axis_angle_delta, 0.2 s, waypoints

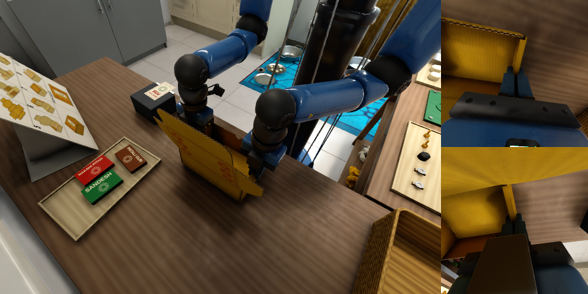R 430 -180 821, 1 0 -100, 0 -100 0, 9. L 429 30 824, 1 0 -100, 0 100 0, 9. Base. Camera 736 126 1308, -51 -36 -78, -60 80 2

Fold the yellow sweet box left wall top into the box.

right position: 0.0 0.0 -0.8; rotation: 0.35 0.92 0.16 0.3; gripper: 0.0
left position: 0.1 0.1 -1.8; rotation: 0.28 0.96 0.06 0.7; gripper: 0.6
